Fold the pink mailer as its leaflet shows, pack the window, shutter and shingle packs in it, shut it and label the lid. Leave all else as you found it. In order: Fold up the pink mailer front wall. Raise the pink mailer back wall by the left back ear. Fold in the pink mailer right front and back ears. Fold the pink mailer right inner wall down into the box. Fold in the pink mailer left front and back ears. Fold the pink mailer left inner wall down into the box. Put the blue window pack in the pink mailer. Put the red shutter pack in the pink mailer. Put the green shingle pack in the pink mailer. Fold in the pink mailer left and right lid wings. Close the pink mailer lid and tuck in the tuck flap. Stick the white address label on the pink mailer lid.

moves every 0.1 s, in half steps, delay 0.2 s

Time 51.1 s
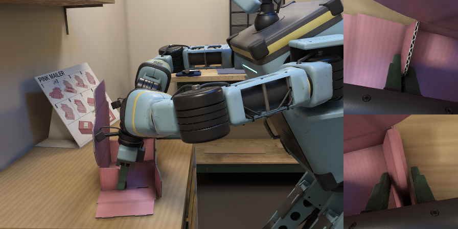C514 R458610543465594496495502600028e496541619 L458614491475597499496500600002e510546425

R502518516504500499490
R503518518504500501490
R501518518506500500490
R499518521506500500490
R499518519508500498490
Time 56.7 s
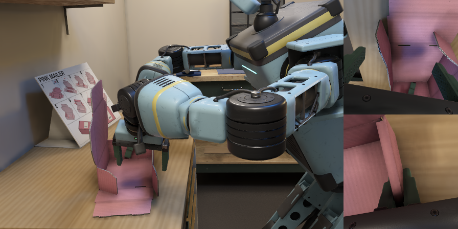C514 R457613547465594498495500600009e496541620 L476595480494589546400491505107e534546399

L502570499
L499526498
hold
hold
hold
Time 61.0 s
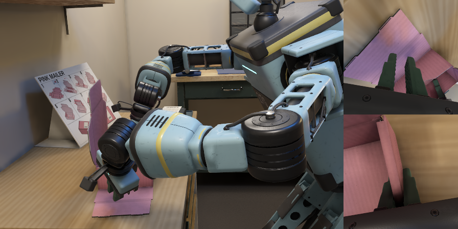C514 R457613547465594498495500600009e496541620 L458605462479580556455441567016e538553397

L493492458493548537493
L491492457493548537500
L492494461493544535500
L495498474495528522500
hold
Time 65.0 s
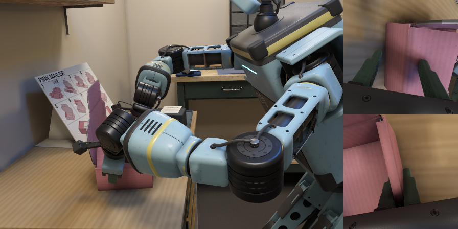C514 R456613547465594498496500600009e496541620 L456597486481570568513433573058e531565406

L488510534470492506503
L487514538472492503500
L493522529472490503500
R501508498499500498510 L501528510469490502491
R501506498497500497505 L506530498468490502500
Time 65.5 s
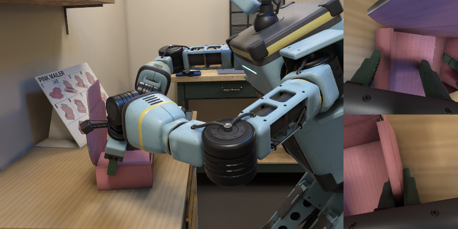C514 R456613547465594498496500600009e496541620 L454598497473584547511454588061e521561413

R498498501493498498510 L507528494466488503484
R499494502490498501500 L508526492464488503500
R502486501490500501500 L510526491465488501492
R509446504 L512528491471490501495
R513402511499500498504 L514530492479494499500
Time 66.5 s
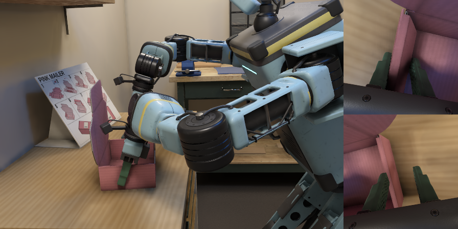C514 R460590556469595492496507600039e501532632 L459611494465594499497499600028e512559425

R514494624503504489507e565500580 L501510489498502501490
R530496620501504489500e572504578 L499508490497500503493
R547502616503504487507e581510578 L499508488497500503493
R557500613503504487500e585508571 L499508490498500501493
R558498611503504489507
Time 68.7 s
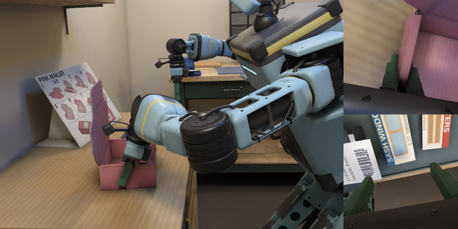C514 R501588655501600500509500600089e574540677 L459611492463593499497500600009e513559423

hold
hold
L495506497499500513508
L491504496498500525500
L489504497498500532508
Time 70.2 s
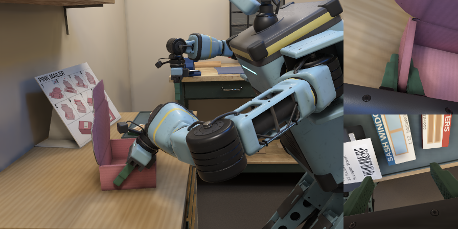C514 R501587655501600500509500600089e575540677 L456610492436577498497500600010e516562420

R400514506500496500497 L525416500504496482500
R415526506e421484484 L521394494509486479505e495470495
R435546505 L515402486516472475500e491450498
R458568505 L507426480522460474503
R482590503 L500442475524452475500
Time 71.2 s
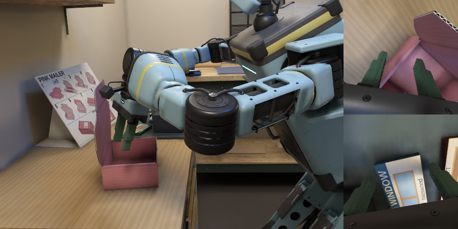C514 R475612657501600500507500600086e549540673 L462580485473596502446483582047e514548419

R502474506 L493468475523452477500
R503450510 L494466477523452477504
R504432515 L491466480525452477500
R502420516 L483466484525450479500
R501414510500500500500 L476466488525450479500
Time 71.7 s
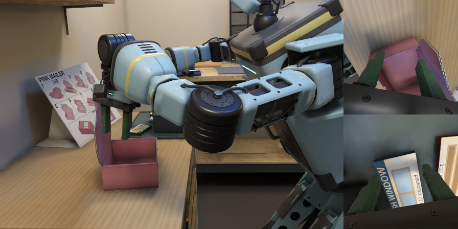C514 R476603659501600500507500600065e551539673 L459570478492598519410485541051e515546417

R501432502 L456464499523452477503
R500468500 L430462516523454477500
L432470524517466485500
L464486514509484494500
L492496502
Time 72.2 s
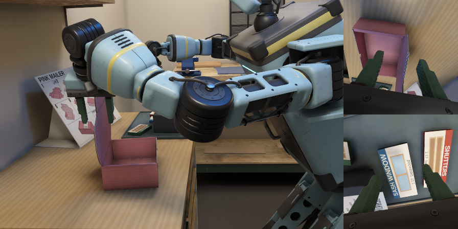C514 R476590660501600500508500600065e552537674 L446561479500593537400500498054e509542426

hold
hold
hold
hold
R501500502 L500502500
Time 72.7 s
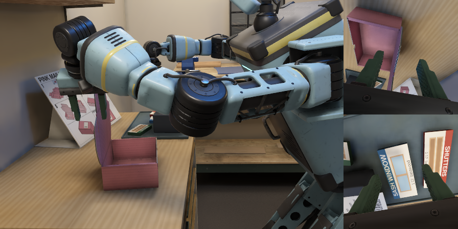C514 R476590660501600500507500600065e551537674 L445560479499593538400501497054e508541426

hold
hold
L499500502
hold
R501506498500500500514 L500500500
R502538491
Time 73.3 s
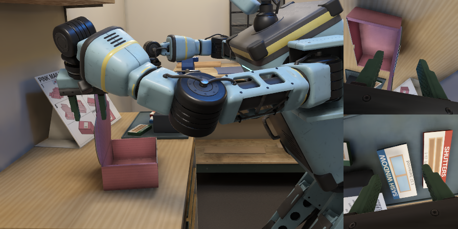C514 R476590660501600500507500600065e552537674 L445560480499593538400501497054e508541426

R502570485500500500516
R502586485
R501584487e491508498
R500566494e493506498
R499544498e496502499
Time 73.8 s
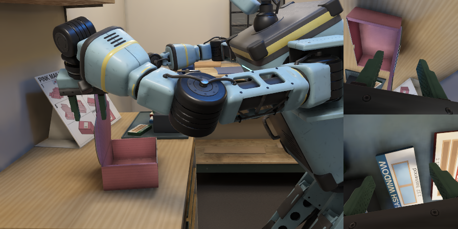C514 R476605657501600500507500600087e551539673 L445560480499593538400501497054e508541426

R502522499
R500506500
hold
R500500500500500500495
hold
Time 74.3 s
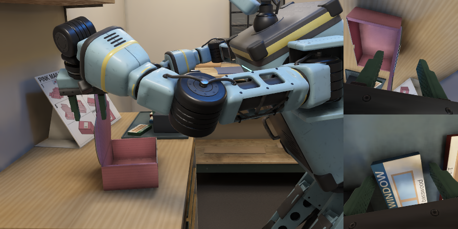C514 R476613657501600500507500600087e550540673 L445560480499593538400501497054e508541426

R500500500500500500495
hold
R500500500500500500495
hold
R500500500500500500495
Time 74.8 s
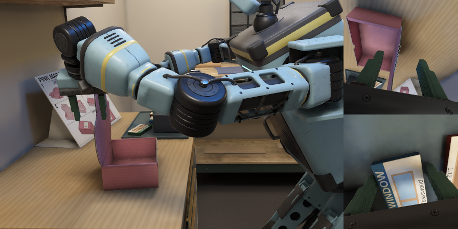C514 R476613657501600500507500600072e550540673 L445560480499593538400501497054e508542426

hold
R500500500500500500495
hold
R500500500500500500495
R500500500500500500504
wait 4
R502498499
hold
hold
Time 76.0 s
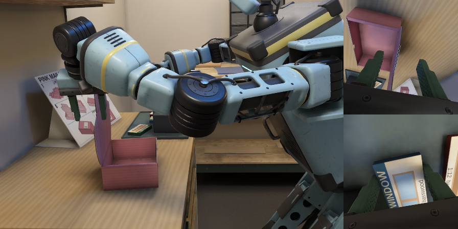C514 R476613657501600500507500600067e550540673 L445560480499593538400501497054e508542426

hold
R499482502
R500462508
R504440515
R505424519
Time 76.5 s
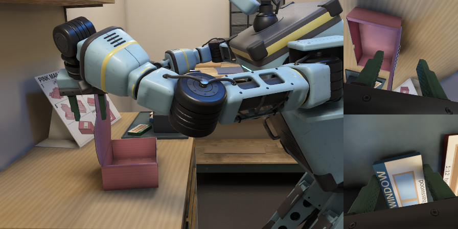C514 R476610657501600500507500600067e550540673 L445560480499593538400501497054e508542426

R502416514
R500420506
R501450502
R500482500
hold
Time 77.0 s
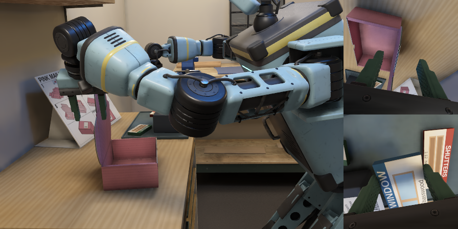C514 R477590660501600500507500600067e553537674 L445560480499593538400501497054e508541426

hold
R493488456500516500500
R487476412502534499500
R482480385502542499500
R482494377500546500500e443482480
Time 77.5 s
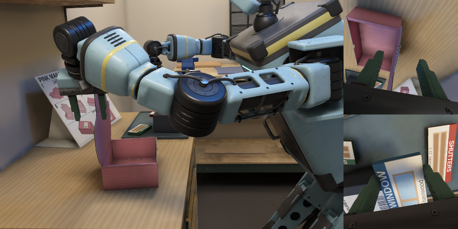C514 R476588654501600500516500599067e552536674 L445560480499593538400501497054e508542426

R481500375500548500500
R481500375500548500500
R481502375500548500500
R481500375500548500500e423482450
R481500375500550500500
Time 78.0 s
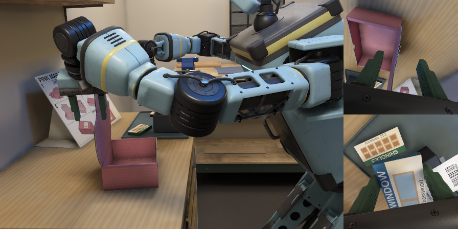C514 R471586621501600501555499583067e536533667 L445560480499593538400501497054e508541426

R481500375500548500500
R484502376500546500500
R488502375500544500500e433488425
R494500373501540502500e437484417
R497500372501536502500e442488412
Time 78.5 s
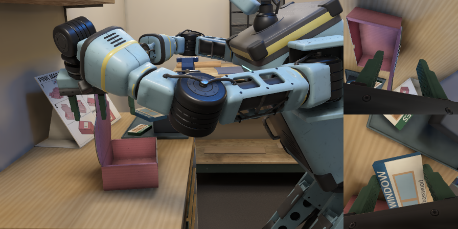C514 R466587587502600501585498552067e515529650 L445560480499593538400501497054e508541426

R502504373500534500500e446494407
R504504375498532501500
R506504374499530502500
R507508376501528502500
R504532391500524500500
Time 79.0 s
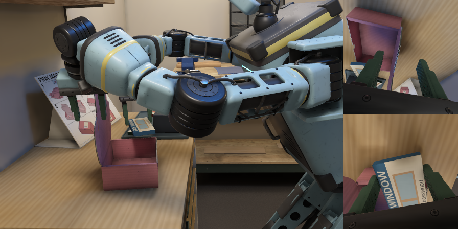C514 R466588553501600501597499522067e499527626 L445560480499593538400501497054e508542426

R500560415500520500500
R494590454498512501500
R492604486e494548479
R492590502e498540492
R495560503501500502514
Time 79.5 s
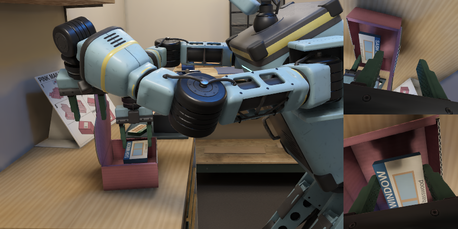C514 R467603531501600501600499505067e493533603 L445560480499593538400501497054e508542426

R499532502
hold
hold
R501500502
hold
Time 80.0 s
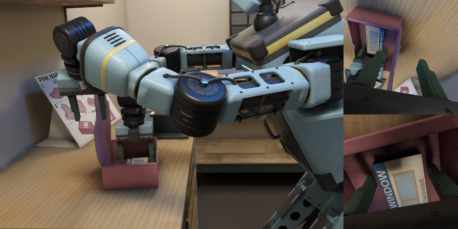C514 R466614531501600501600499505081e492540601 L445560480499593538400501497054e508541426

hold
R504450501
R509400504
R508382521500506500500
R505402544499516498500
R498440579500528500500
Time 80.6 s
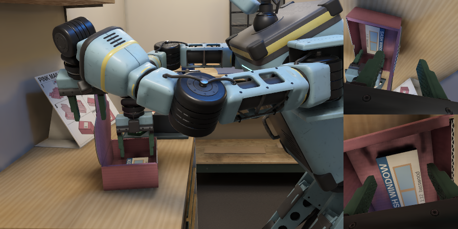C514 R467600532500600501600500505081e493531605 L445560480499593538400501497054e508541426

R494478609500538500500
R493496624500542500500e533492601
R493496624500542500500e541492599 Le498498501
R495496621499542498500e545498592
R495496621500544500500
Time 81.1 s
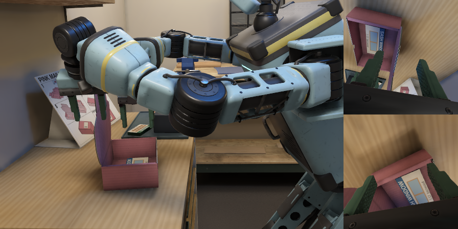C514 R466589554500600500598500478081e499526624 L445560480499593538400501497054e508542426

R499504622502544499500
R501498622502542499500
R505498621500542500500
R509498622500542500500e566508569
R511500621500542500500e568506563
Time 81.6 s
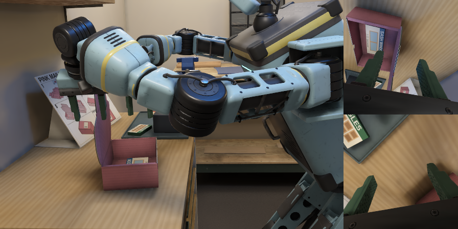C514 R466589590501600500579499438081e517528652 L445560480499593538400501497054e508541426

R511500621500542500500e568508554
R513502621502544499500e568514546
R513500621502544499497e566512538
R511500621500542500500
R511498621500542500500
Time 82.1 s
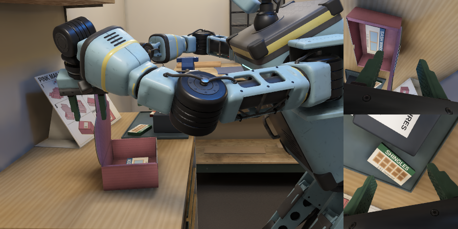C514 R468588620500600499552499414081e532530664 L445560480499593538400501497054e508541426

R511500621500542500500
R513502621500542500500
R513500621502542499500
R511500621502544499500
R511500621500544500500
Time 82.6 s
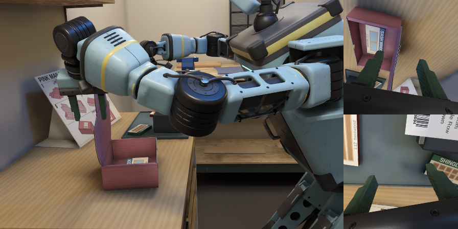C514 R472588653500600499514499401078e547534672 L445560480499593538400500497054e508541426

R511500613500540500500
R508500570502524499500
R502500524
hold
hold
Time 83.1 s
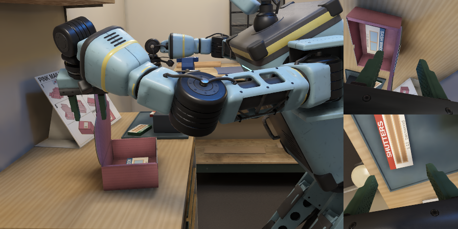C514 R475588682500600499479499402078e552536674 L445560480499593538400501497054e508541426

R498500499500500500500
hold
R514520496
R539554492
R551582491
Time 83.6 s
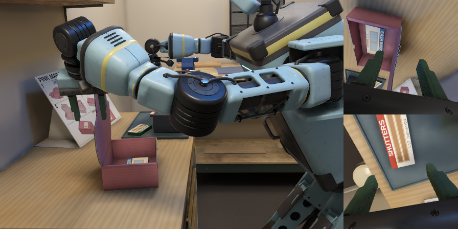C514 R475589682500600500479500402078e553536674 L445560480499593538400501497054e508541426

R547594490
R529586492
R512568497
R502542499
R500518500
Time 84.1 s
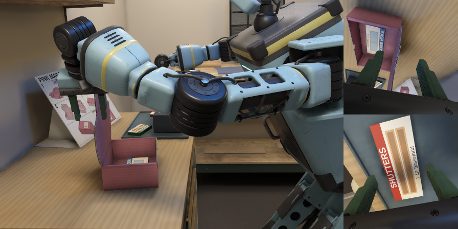C514 R485608680501600500479500402078e561540676 L445560480499593538400501497054e508541426

hold
hold
R500500500500500500495
hold
R500500500500500500495
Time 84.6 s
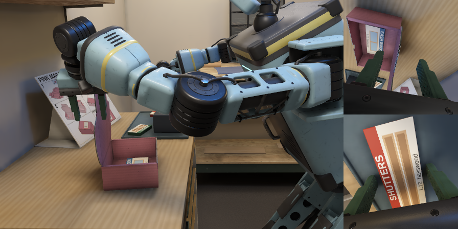C514 R485614680500600500479500402077e561541676 L445560480499593538400501497054e508541426

hold
R500500500500500500495
hold
R500500500500500500495
hold
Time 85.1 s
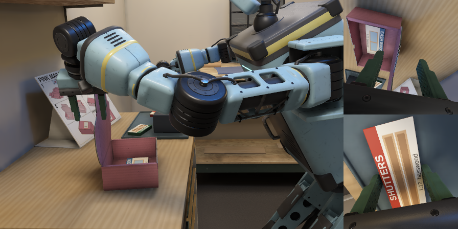C514 R485614680500600500479500402063e561541676 L445560480499593538400501497054e508541426

R500500500500500500495
hold
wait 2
R500490500500500500495
R500474500
R500452500500500500504
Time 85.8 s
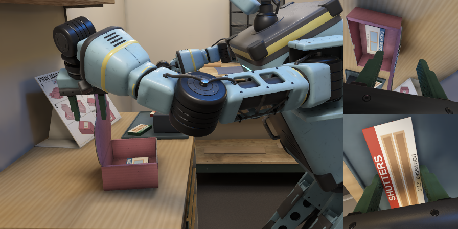C514 R485614680500600500479500402057e561541676 L445560480499593538400501497054e508541426

R500430500
R500418500
R500416500
R502434499
R502468499
